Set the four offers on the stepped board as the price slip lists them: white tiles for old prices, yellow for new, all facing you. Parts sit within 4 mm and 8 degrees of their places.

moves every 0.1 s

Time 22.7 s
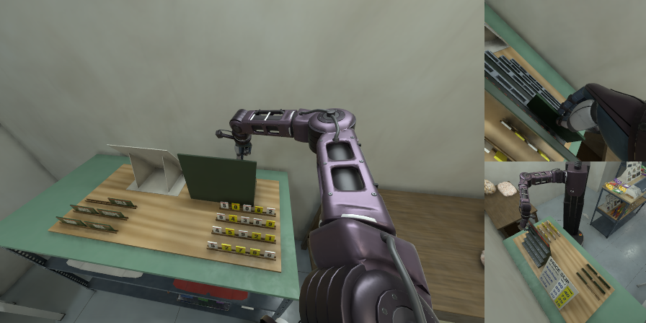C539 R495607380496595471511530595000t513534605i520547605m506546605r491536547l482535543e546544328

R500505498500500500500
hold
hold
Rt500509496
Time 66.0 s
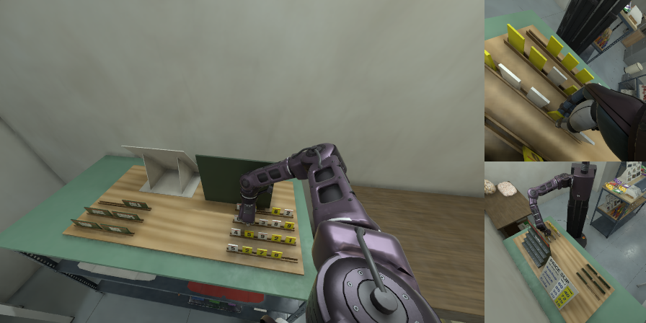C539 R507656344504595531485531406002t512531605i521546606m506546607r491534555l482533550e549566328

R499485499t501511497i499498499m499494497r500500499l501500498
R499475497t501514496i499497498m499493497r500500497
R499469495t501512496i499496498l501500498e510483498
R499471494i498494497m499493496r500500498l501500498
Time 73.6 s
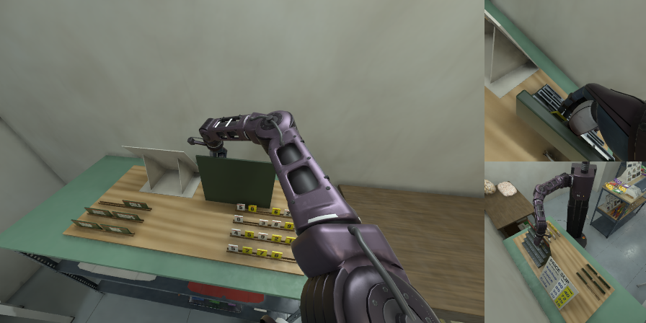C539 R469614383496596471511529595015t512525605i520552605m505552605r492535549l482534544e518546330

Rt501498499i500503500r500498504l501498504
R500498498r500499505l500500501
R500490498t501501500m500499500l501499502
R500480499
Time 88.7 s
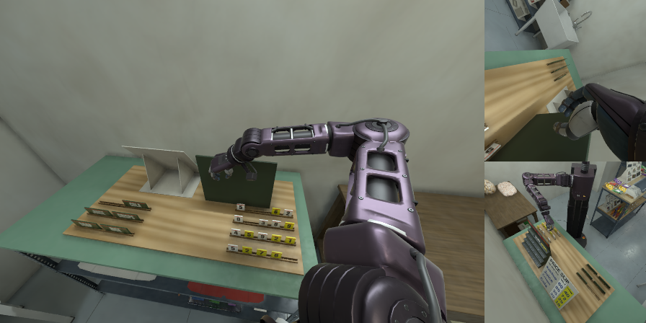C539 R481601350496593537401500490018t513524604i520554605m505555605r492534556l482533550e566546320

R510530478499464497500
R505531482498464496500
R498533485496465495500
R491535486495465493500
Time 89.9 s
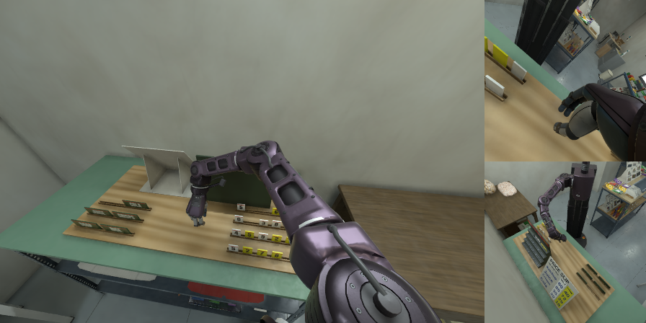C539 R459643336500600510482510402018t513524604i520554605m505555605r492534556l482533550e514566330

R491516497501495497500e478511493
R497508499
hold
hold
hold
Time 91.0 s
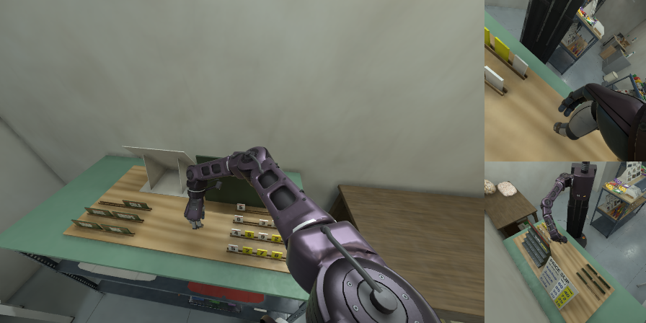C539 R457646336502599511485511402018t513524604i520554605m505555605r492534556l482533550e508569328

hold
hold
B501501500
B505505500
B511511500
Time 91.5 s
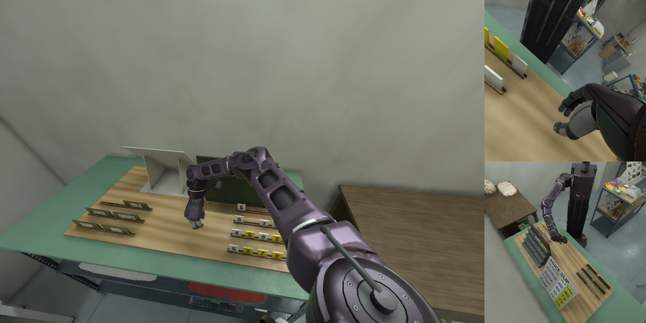C539 R457646337501599511484511402018t513524604i520554605m505555605r492534556l482533550e507569328

B518518500
B524524500
B529529500
B533533500
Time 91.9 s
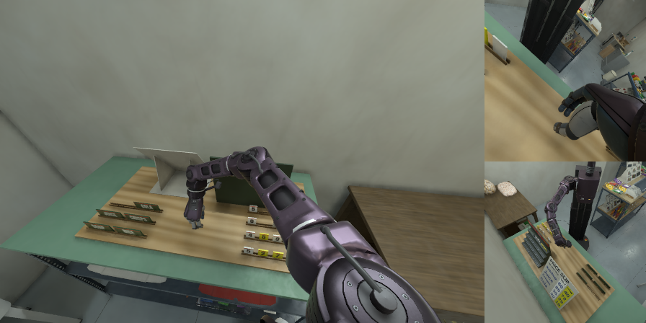C539 R457646336501599511485511402018t513524604i520554605m505555605r492534556l482533550e510569328

B537537500
B541541500
B545544500
B548547500
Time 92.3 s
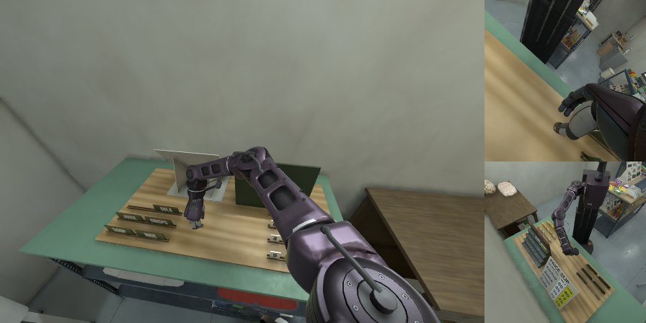C539 R457646336501599511485511402018t513524604i520554605m505555605r492534556l482533550e511569327

B549548500
B550550500
B549550500
B549550500
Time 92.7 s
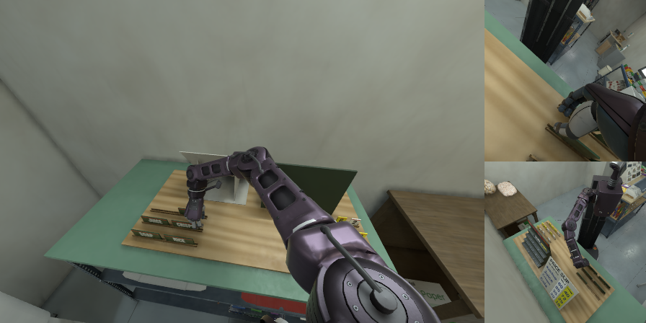C539 R457646336502599510485511402018t513524604i520554605m505555605r492534556l482533550e512569327

B549548500
B547546500
B543543500
B540540500
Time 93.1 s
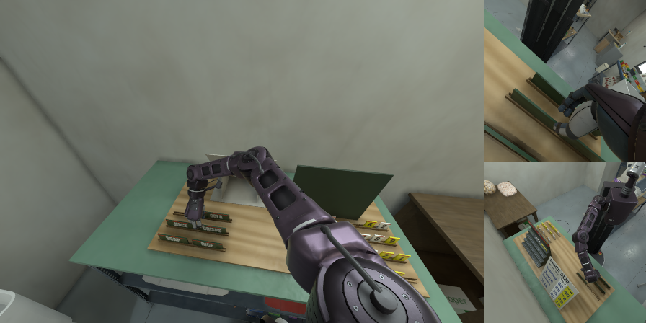C539 R458647336502599510485511402018t513524604i520554605m505555605r492534556l482533550e512569327

B537537500
B532532500
B527527500
B522522500
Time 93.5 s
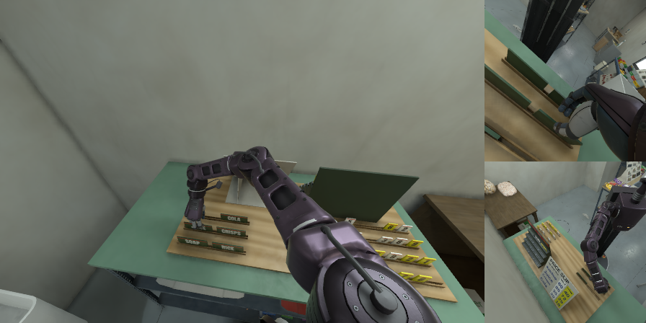C539 R458646336502599511485511402018t513524604i520554605m505555605r492534556l482533550e509569328

B516516500
B510509500
hold
hold
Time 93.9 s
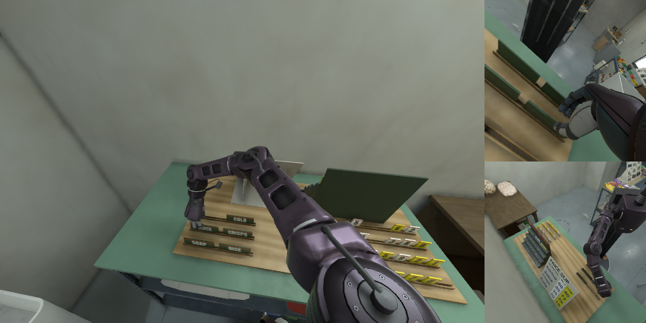C539 R458646336502599511485511402018t513524604i520554605m505555605r492534556l482533550e509569328

hold
hold
hold
R498506499
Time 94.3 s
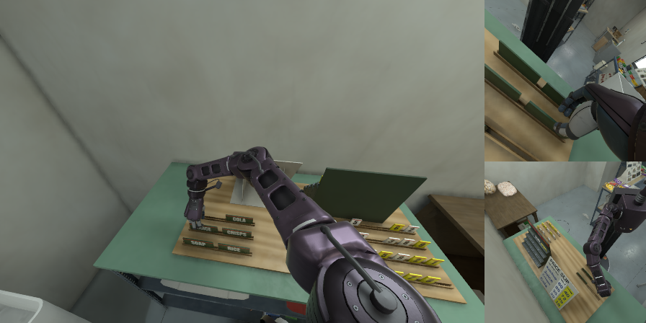C539 R457647336502599511485511402018t513524604i520554605m505555605r492534556l482533550e508569328

R500513498
R500521498
R499524498
R499522498
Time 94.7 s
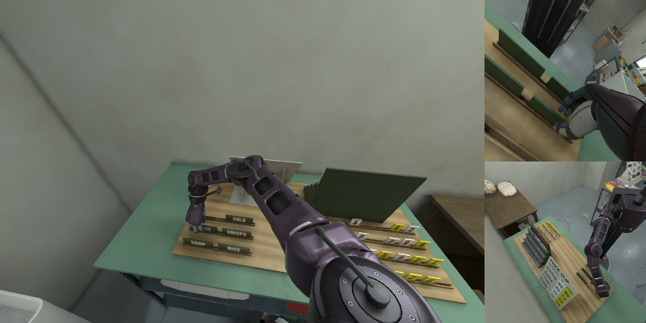C539 R457655336502599510485510402018t513524604i520554605m505555605r492534556l482533550e505575326

R499516498
R500508498
hold
hold
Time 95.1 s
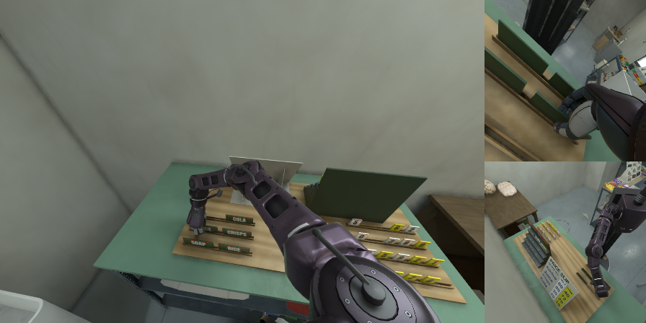C539 R457658336502599510485510402018t513524604i520554605m505555605r492534556l482533550e504578325

Rt500505500i500496500m500496500
hold
Rt500505500i500496500m500496500
Rt500505500i500496500m500495500
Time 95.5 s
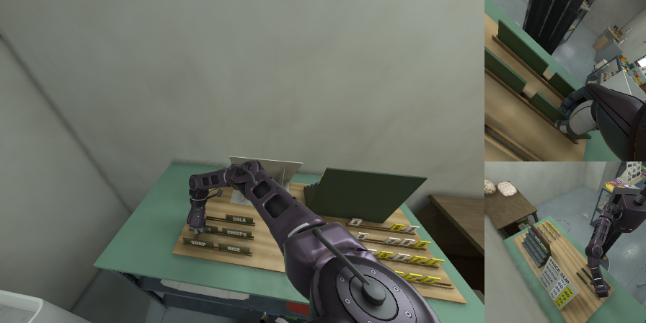C539 R457658336502599511485511402009t513529605i520550605m505551605r492534556l482533550e504578325

Rt500504500i500496500
Rt500505500i500495500m500495500
Rt500505500i500495500m500495500
Rt500500499m500497500
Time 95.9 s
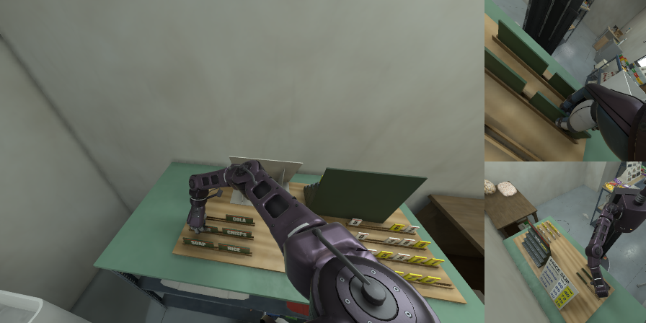C539 R457658336502599511485511402001t513532605i520546606m506546606r492534556l482533550e504578325

R500500499t500505498i499499499m500499499
Rt501511496i499498498m499498498r500500498l500500498
R499499499t501513496i499498498m499497498l501500498
R499494499t501511497i499496499r500500497
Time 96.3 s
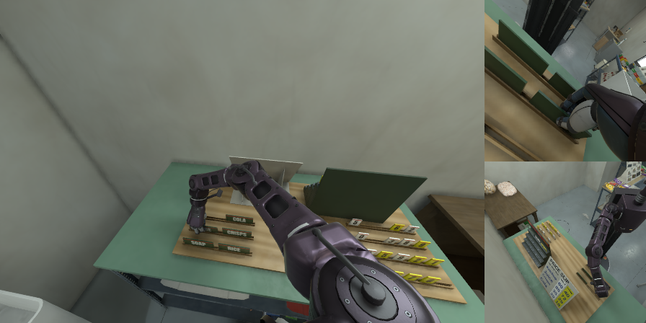C539 R457658336502599510485511402000t513534604i520547605m505547605r492534554l482533548e504578325

R500487499t501509497m500495498l501500498
R500478499i499494498r500500498e505481507
R500471499r500500498l500500498e507478508
R500467499e508477508
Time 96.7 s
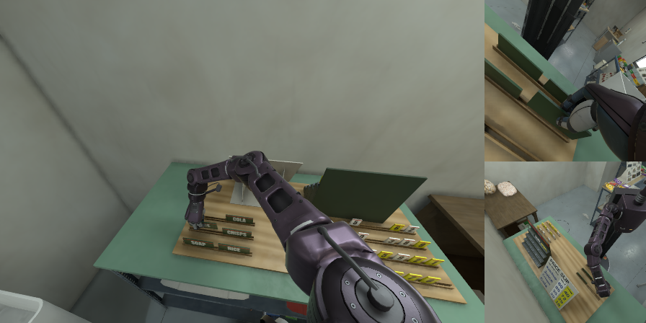C539 R457649336501599511485511402000t513533605i520546605m505546605r492533551l482533546e506572327

R500469498i499496498r500500498l500500498
R500474498
R500481498r500500498l500501498
R500489498
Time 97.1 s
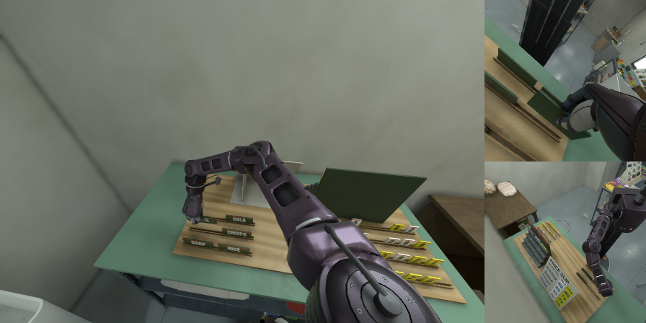C539 R457640336501599511485511402000t513534604i520546605m505546605r492533549l482534544e510565329

hold
Rr500501499l500501499
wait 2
B499499500
Rr500501499 B495495500
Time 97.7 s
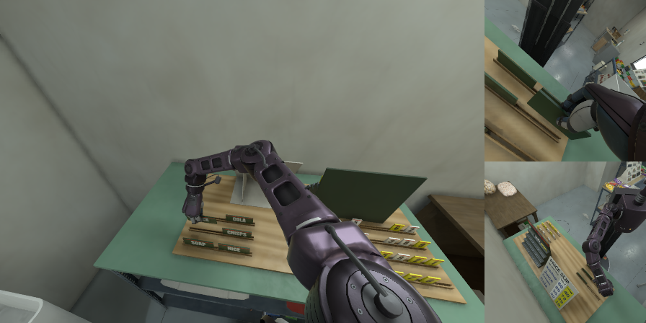C539 R457640336502599511485511402000t513534604i520546605m505546605r492534548l482535543e510565329

R500499499 B489489500
B482482500
B476476500
Rm499495497r499501500 B471471499
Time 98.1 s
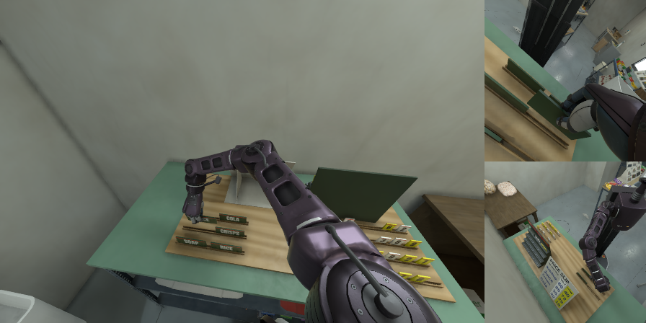C539 R458640336502599511485511402000t513534604i520546605m505546605r492535547l482535542e511565329

B467467499
B463463500
B459459500
B455455499
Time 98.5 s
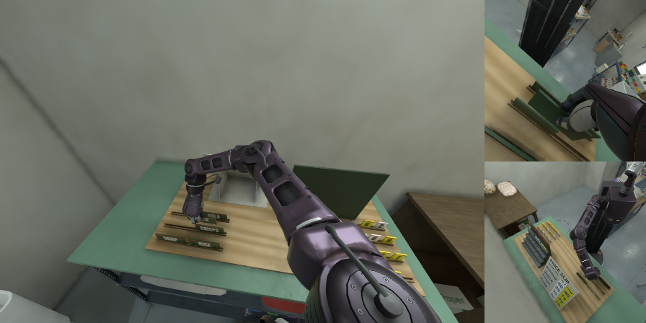C539 R457640336502599510485511402000t513534604i520546605m505546605r491536547l482535542e511565329

B453453499
B451451499
B450450500
B450449500
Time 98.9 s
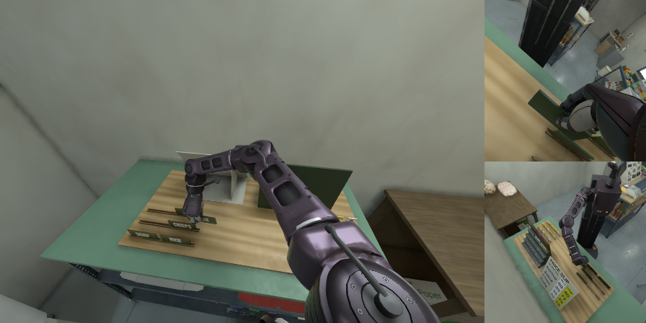C539 R457640336502599511485511402000t513534604i520546605m505546605r491536547l482535542e510565329

B451450499
B452452499
B453454499
B455456500
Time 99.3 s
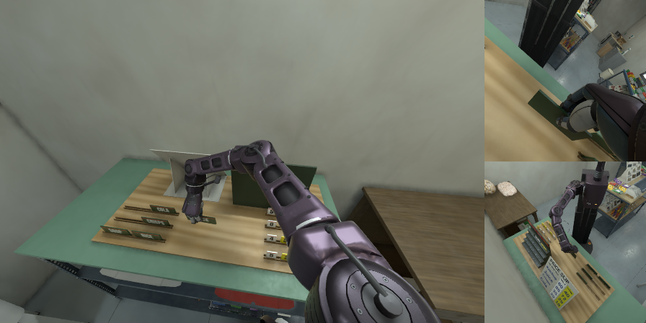C539 R457640336501599510485511402000t513534604i520546605m505546605r491536547l482535542e510565329

B459459500
B464463500
B468468499
B473473499
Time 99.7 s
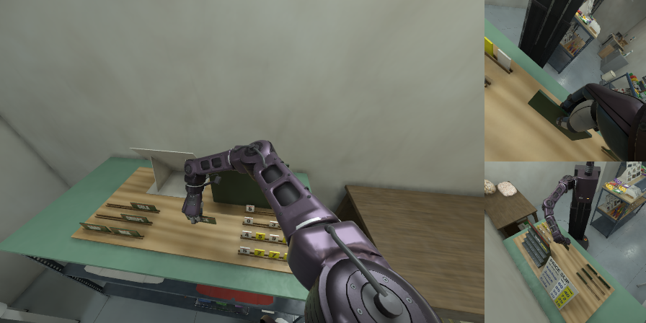C539 R456639336501599511485511402000t513534604i520546605m505546605r491536547l482535542e509565329

B478478500
B484484500
B489490500
hold
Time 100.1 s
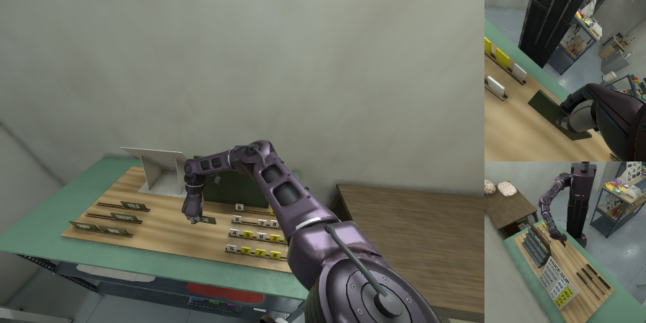C539 R456639336501599511485511402000t513534604i520546605m505546605r491536547l482535542e509565329

hold
hold
hold
hold
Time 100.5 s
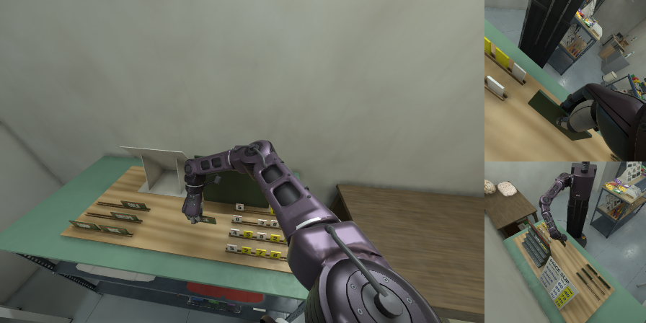C539 R457640336502599511485511402000t513534604i520546605m505546605r491536547l482535542e510565329

hold
hold
hold
R504491499500503500500
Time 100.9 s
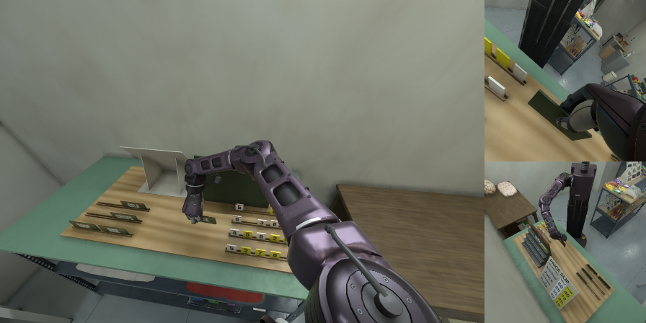C539 R457640336502599511485511402000t513534604i520546605m505546605r491536547l482535542e510565329

R511482499500506501500
R523472500500514502500
R533466499500521503500
R543461500501529504500
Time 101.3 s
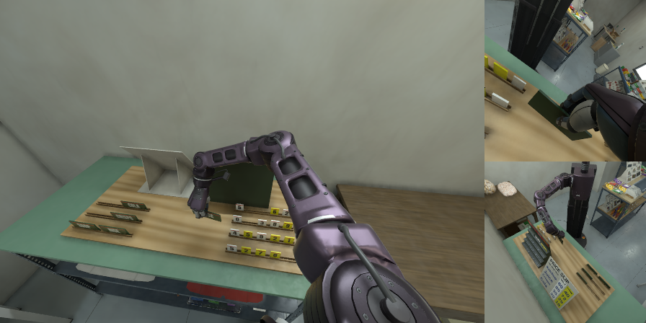C539 R465630337501599511468510406000t513534604i520546605m505546605r491536547l482535542e525558331

R548458500501533504500e579471492
R547458500500536504500e579475483
R543460500499537504500e574483476
R538462501499538504500e567492472
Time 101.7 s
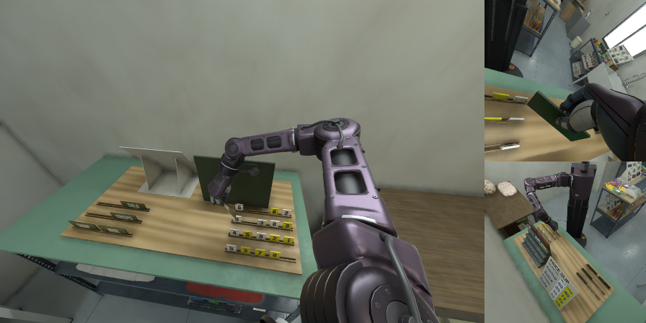C539 R482614337500599512428508431000t513533604i520546605m505546605r491536547l482535542e555548326

R534464502499537503500e559502470
R530465504498537503500
R527467505498537502500
R523469508498537502500
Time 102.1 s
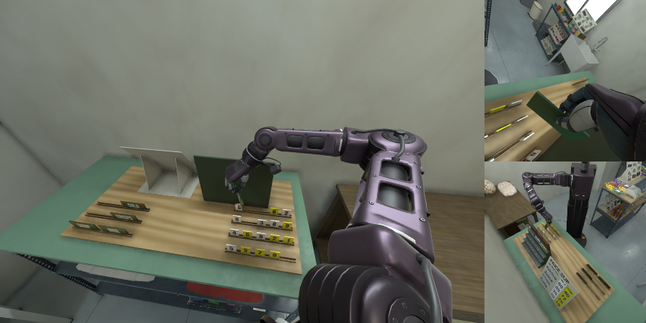C539 R495601339501600510403503474000t513533604i520546605m505546605r491536547l482535542e575550314

R519470510498538502500
R517473513498537502500
R515474517498537502500
R514476522498538502500t500509496i498495498
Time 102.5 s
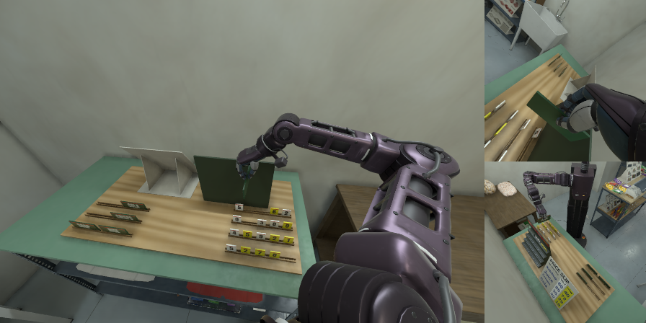C539 R503590344502600506403500524000t513533604i520546605m505546605r491536547l482535542e583553308

R513479526498538501500
R512483532498538500500
R511486537498537499500
R510491541498537499500
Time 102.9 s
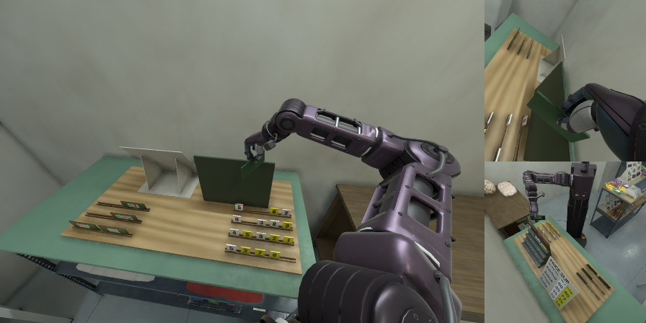C539 R508583356503600502427501569000t512533604i519546605m505546604r491536547l482535542e582552309

R509495545497537498500e480482516
R509503547495537498500e476480518
R508511548494537498500
R507528544493536497500
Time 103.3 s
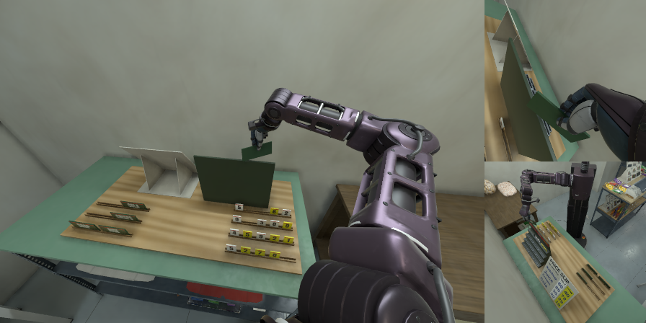C539 R512583374503600493469508595000t512533604i519546605m505546604r491536547l482535542e573545316

R506543537492533497500
R504557525491527498500
R502565512492521499500
R501563502494514500500e482515511
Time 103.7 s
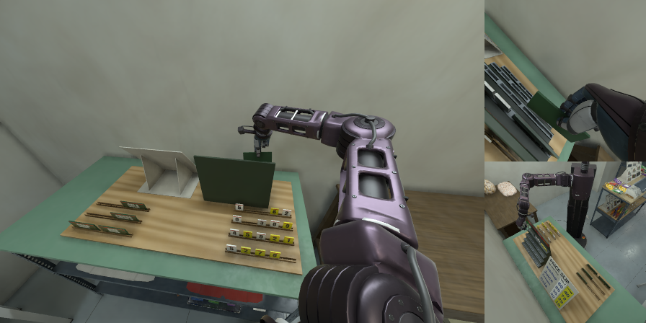C539 R514603385501598480507520598000t512533604i519546605m505546604r491536547l482535542e561546323

R500556496495508500500e487513507
R500541495497504500500
R499529496499502500500
R499515497t499509497m500496499
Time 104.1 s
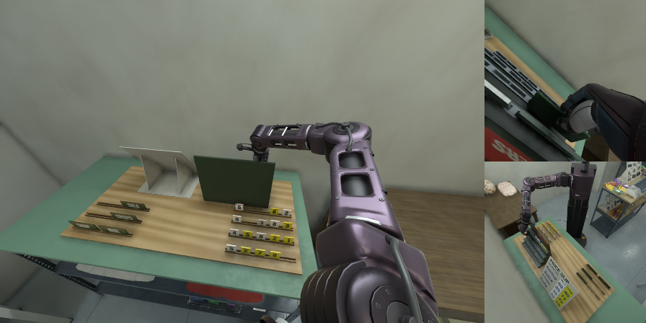C539 R514620384499597475515525596000t512533604i519546605m505546604r491536547l482535542e556551325

hold
R500500498
hold
hold
R500499500
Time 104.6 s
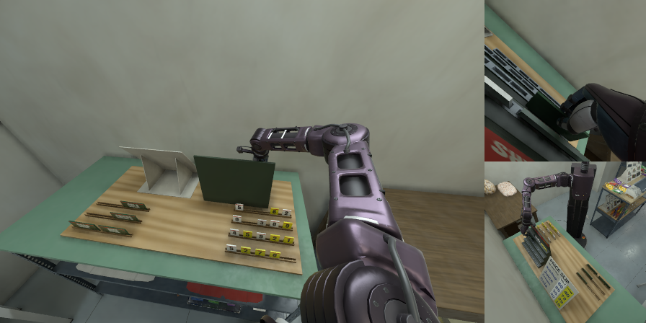C539 R514622384499597476515524596000t512533604i519546605m505546605r491536547l482535542e556551325

R500498503500500501500
R500498504
R500498505500500501500
R501498505500500501500
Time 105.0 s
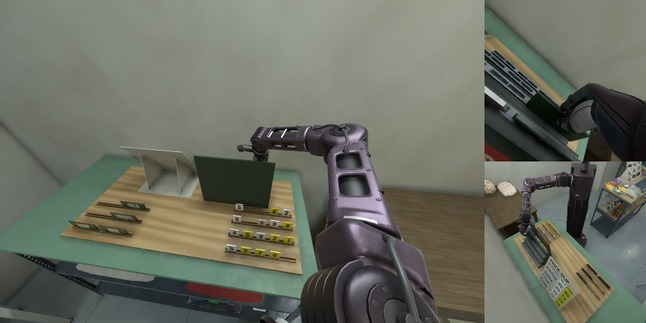C539 R514622386498597475515525596000t512533604i519546605m505546605r491536547l482535542e556552326

R501498505
R501499503501500501500
R500501501
R500502499
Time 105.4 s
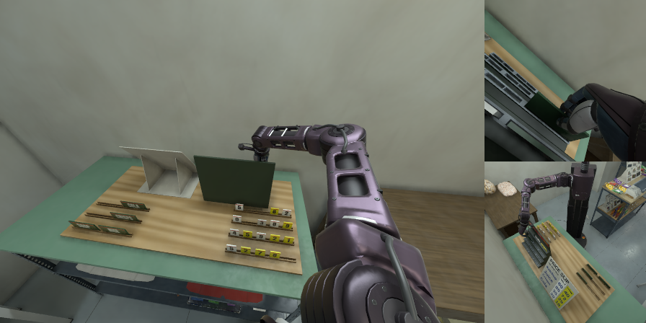C539 R515622387497597476514524596000t512533604i519546605m505546605r491536547l482535542e555552326

R499503499
R499504498
R500504499
R500503497
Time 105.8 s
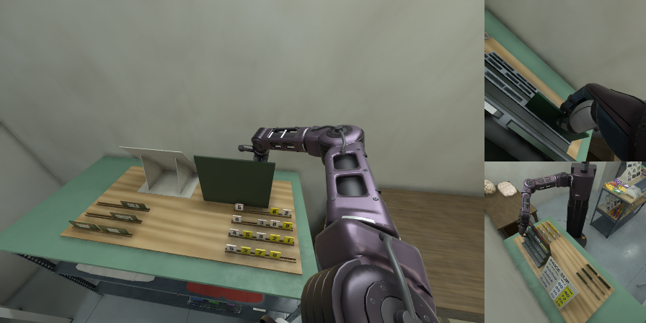C539 R515624387497597476514524596000t512533604i519546605m505546605r491536547l482535542e555553326

R499502495
R499502494
R499502494t501509497i500496499m500495497
R499503494
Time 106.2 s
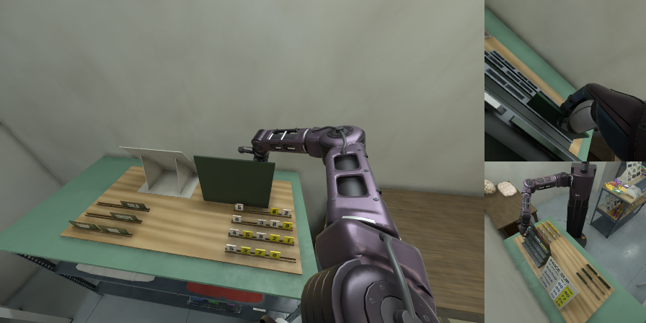C539 R514625386497597476514524596000t511533604i519545605m505545605r491536547l482535542e555553326

R499504493
hold
R500499501
hold
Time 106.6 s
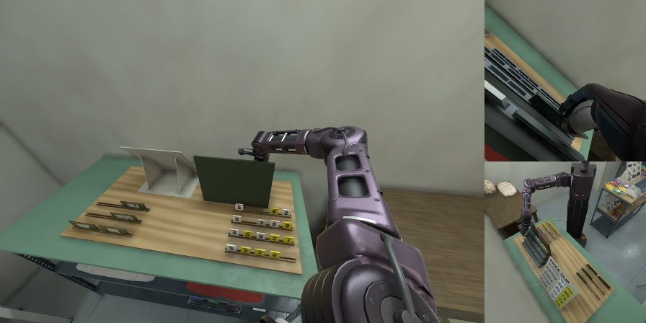C539 R515625385497597476514524596000t512533604i520545605m505545604r491536547l482535542e556553326

hold
hold
hold
hold
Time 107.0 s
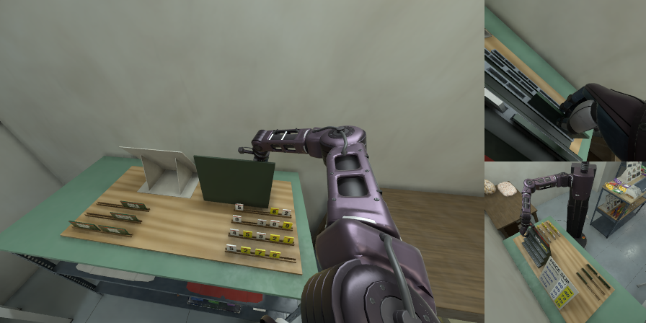C539 R515625386497597476514524596000t512533604i520545605m505545604r491536547l482535542e556553326

R499500499
R499500497
R499501496
R498502496t502510497m500497499
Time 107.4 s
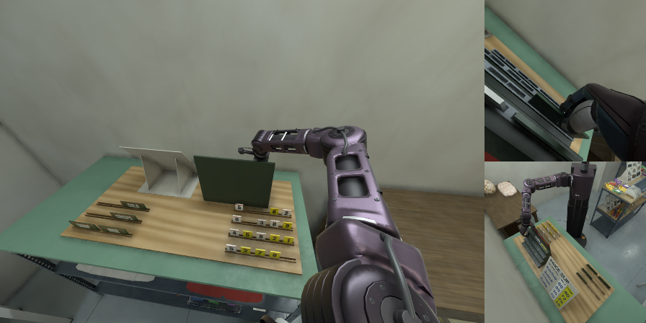C539 R514625385497597476514524596000t512533604i520545605m505545604r491536547l482535542e556553326

R498502497
R498503497
hold
R498503498
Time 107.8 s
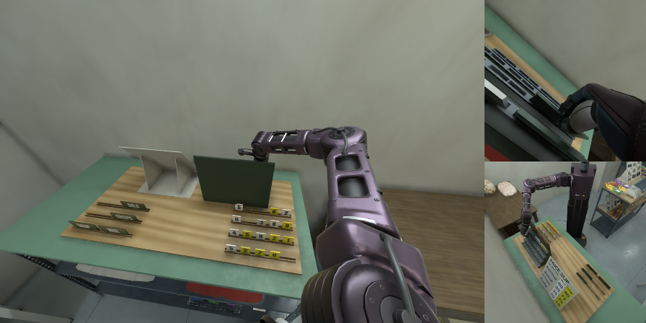C539 R514626385497597476514524596000t511532604i520545605m505545605r491536547l482535542e556553326

hold
R498503499
hold
hold
R499499499t503511497
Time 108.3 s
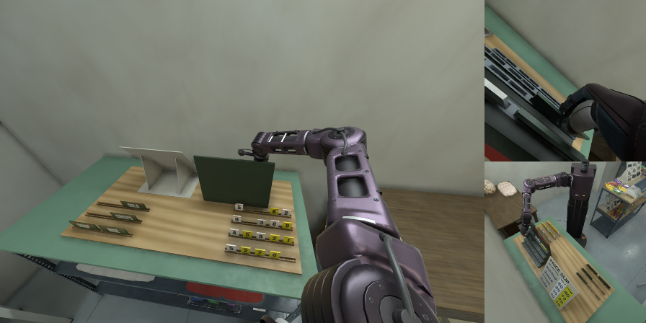C539 R514626385497597476514524596000t511532604i520545605m505545604r491536547l482535542e556553326

hold
hold
hold
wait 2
R498499499499500498500
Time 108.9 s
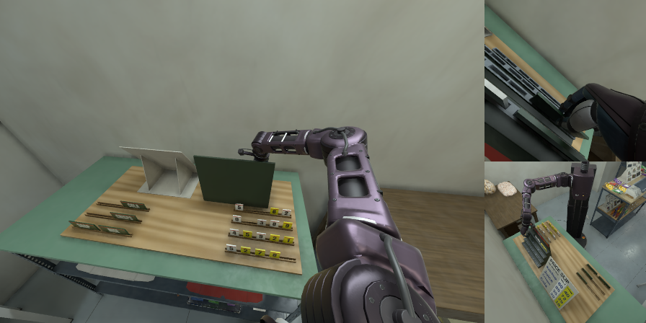C539 R514626385497597476514524596000t512533605i520546605m505546605r491536547l482535542e556553326

R497497499499500495500
R496497499499500495500t504511496i499495498
R497499498
R498502498
